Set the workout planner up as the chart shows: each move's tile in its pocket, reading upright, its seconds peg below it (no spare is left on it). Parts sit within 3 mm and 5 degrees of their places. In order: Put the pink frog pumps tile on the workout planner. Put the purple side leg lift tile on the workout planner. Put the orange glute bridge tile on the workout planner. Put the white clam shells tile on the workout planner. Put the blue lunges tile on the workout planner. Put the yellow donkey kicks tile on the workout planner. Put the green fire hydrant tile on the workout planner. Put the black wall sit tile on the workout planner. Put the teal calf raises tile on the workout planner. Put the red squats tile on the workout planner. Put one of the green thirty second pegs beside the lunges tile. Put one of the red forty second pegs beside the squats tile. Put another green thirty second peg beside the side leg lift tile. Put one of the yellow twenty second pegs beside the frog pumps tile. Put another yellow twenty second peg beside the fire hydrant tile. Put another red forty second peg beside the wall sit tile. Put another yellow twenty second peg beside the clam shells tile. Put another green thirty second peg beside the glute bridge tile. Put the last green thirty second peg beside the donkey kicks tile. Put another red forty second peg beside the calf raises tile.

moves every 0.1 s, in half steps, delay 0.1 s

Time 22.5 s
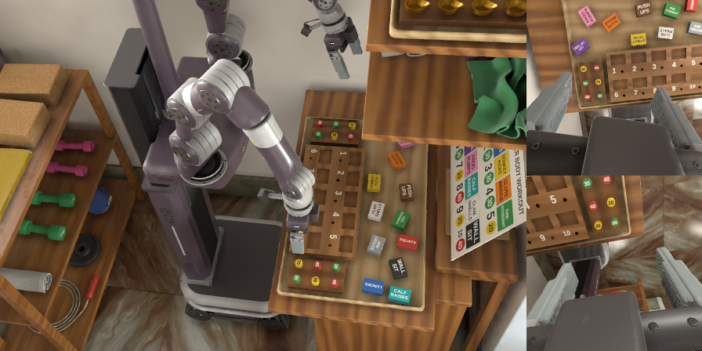C554 R492838443500600500482500402094e456726470 L534812565531594485457500410094e459717582

hold
hold
hold
hold
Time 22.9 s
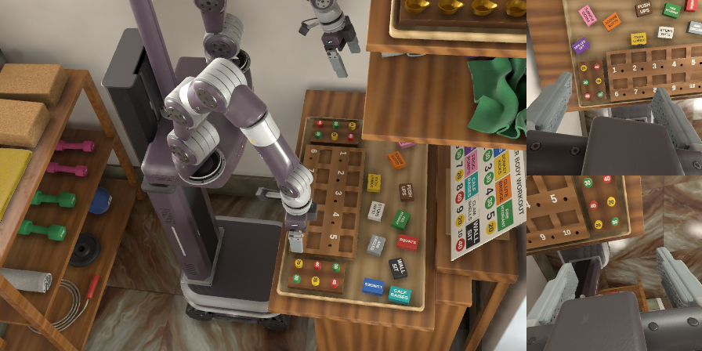C554 R490837444500600500482500402094e456726470 L533812565531594485457500410094e460718582

hold
hold
hold
hold
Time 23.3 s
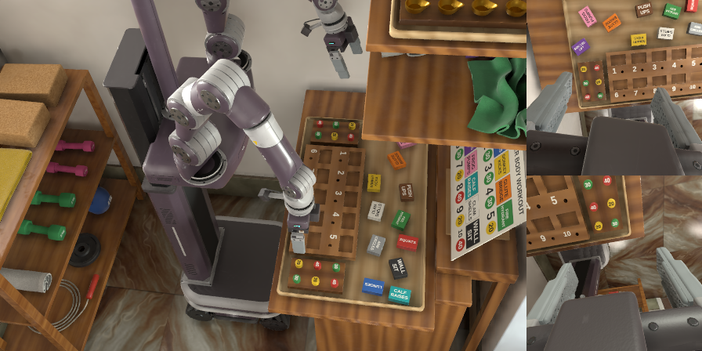C554 R491838444500600500482500402094e456726470 L533812565531594485457500410094e460718582

R498504501 L498504501
R500514500e500514500 L500514500e502514499
R500526500e498528501 L498526501e498528501
R498536501e498538501 L498536501e497540500
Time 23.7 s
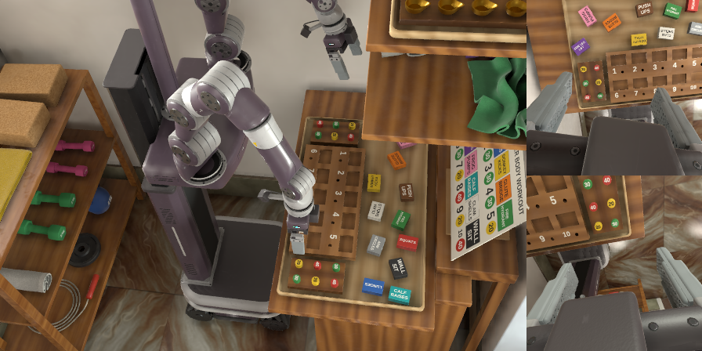C554 R491841444500600500482500402094e456729469 L533815565531594485457500410094e460720582

R497544503e502544499 L498546501e503544500
R498552501e505548496 L498552501e506546500
R498550501e505548496 L497550503e504546499
R498544501e502544499 L498544501e500544500
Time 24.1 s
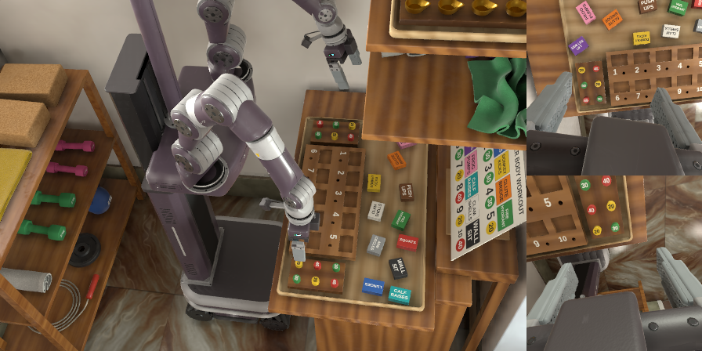C554 R491851444500600500482500402094e457738469 L533826565531594485457500410094e461730582

R498542501e500544500 L498542501e500544500
R498540501e500544500 L498540501e500544500
R497542500e500544500 L497542503e500544500
R496540501e498542501 L498540501e497542500
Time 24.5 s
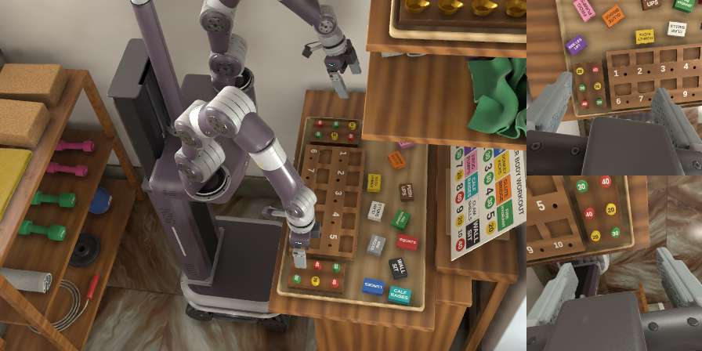C554 R491860444500600500482500402094e457748469 L533835565531594485457500410094e461739582

R498540501e498542501 L497540500e500542500
R498540501e498542501 L497540500e500542500
R498540501e500542500 L498540501e500542500
R498538501e498542501 L498540501e498544501
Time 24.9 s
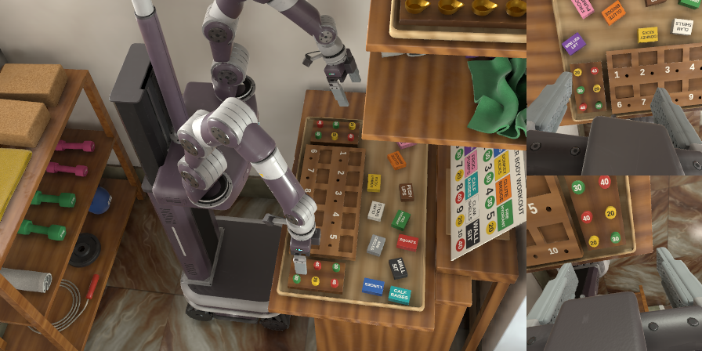C554 R491869444500600500482500402094e457756469 L533844565531594485457500410094e461748582

R498540501e498544501 L498542501e498544501
R498542501e498544501 L498542501e500544500
R498542501e500544500 L498542501e500544500
R498538501e498542501 L497538503e496544501
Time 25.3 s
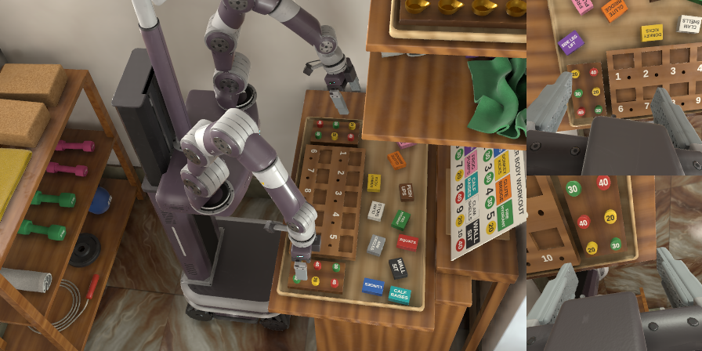C554 R491878444500600500482500402094e457765469 L533853565531594485457500410094e461757582

R498528501e494536505 L497528503e491540502
R497514500e494522505 L498514501e493524501
hold
R498500501
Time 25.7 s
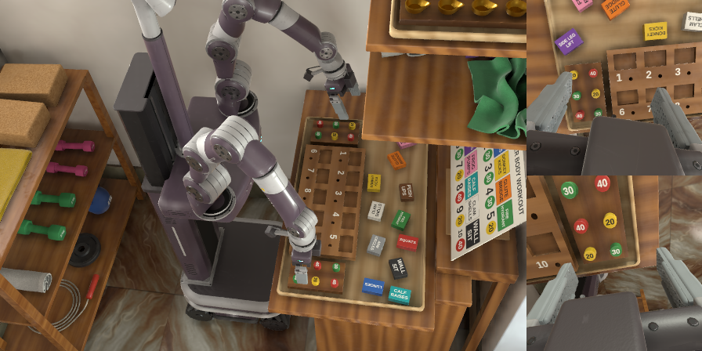C554 R491882444500600500482500402094e456770470 L533856565531594485457500410094e459762582

hold
hold
hold
L503508503500498500460
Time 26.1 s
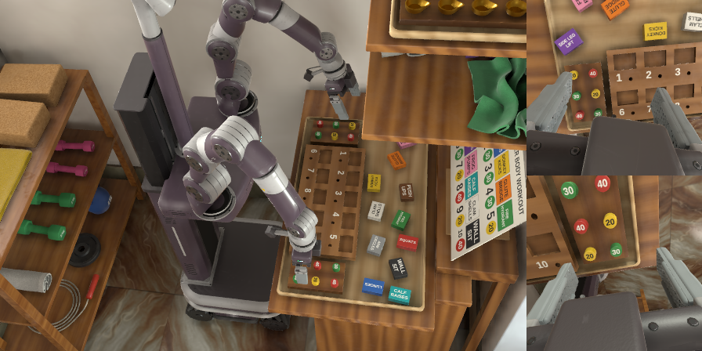C554 R491882444500600500482500402094e456770470 L533857565531594485457500410094e460762582

L513520502501494502500
L532540504502484506500
L553556506504476510500
L569568509505470512500
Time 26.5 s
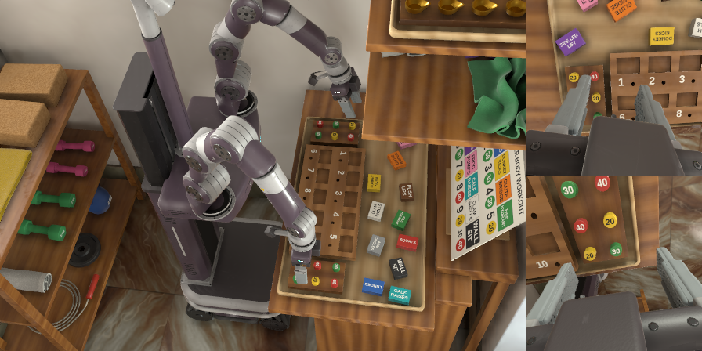C554 R491882444500600500482500402094e456770470 L540864566528595489466499406054e471765580

L574570509505468512500
L576570511504466510500
L576568511502464511500
L574568509502464511500
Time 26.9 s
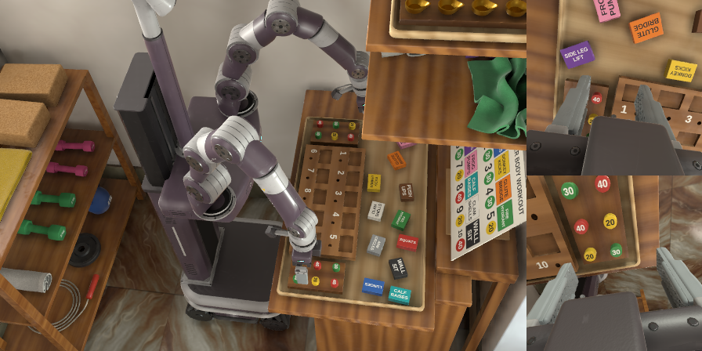C554 R491882444500600500482500402094e456770470 L555879568520598497489499401054e492777577

L576570508502464511500
L578568507499466511500
L576568508499466511500
L572566506499468511500
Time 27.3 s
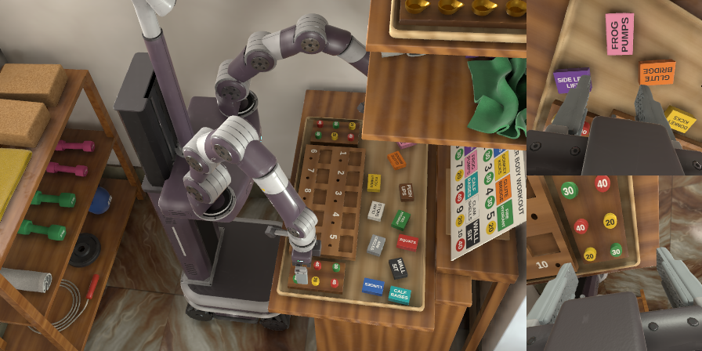C554 R491882444500600500482500402094e456770470 L571894570510599501514500401054e509796575

L562564504498472510500
L542548503498480504500
L524528503498488501500
L510510502
